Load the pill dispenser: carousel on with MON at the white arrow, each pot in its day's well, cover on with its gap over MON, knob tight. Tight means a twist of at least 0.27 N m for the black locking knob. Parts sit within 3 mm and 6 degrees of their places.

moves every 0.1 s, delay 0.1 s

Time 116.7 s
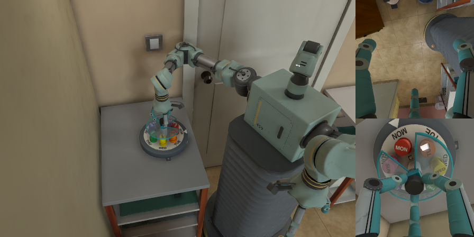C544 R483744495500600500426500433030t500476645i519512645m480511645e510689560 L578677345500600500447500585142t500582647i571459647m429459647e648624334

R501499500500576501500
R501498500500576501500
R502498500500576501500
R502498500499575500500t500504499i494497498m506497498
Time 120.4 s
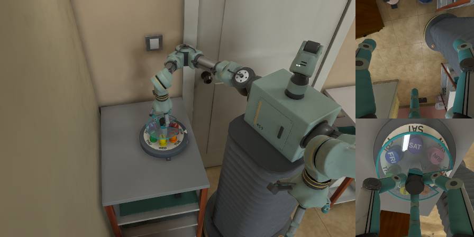C544 R483744495501600500600499501033t500475645i520513645m479512645e510692560 L578677345500600500447500585142t500582647i571459647m429459647e648624334

R501499500500424501500t500501499
R501499500500424500500m500500499
R501499500500424500500
R501499500500426500500t500498501i501499500m499501500
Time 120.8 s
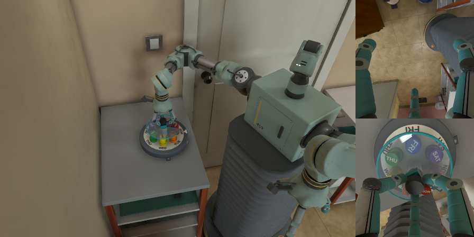C544 R483744495500600500567500574033t500475645i520513645m479512645e510693560 L578677345500600500447500585142t500582647i571459647m429459647e648624334

R501499500500434500500t500501501i497497500m503498500
R501499500500447500500t500505499i493495498m508495498
R501499500500477500500t500506498i492494497m509495497
R501499500500508500500
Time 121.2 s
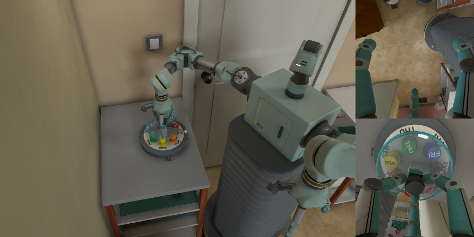C544 R483744495501600500500500600032t500476645i520513645m479512645e510694559 L578677345500600500447500585142t500582647i571459647m429459647e648624334

R501499500500539501500
R501498500500559501500
R501499500500570500500
R501499500500574500500
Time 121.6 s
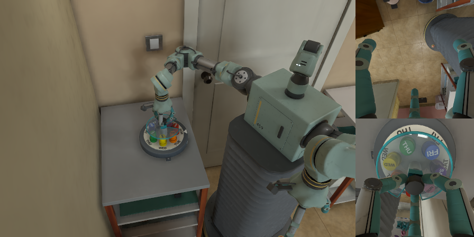C544 R483744495500600500523500597031t500476645i520512645m480512645e510694559 L578677345500600500447500585142t500582647i571459647m429459647e648624334

R501499500500575500500i492496496
R501498500500576500500m507495497
R501499500500576500500
R501498500500576500500i492496497
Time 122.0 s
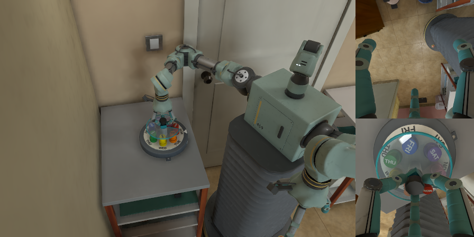C544 R483744495500600500586500551031t500476645i520512645m480512645e510692560 L578677345500600500447500585142t500582647i571459647m429459647e648624334

R501498500500576500500
R501498500500576500500
R501498500500576501500
R501499500500576501500
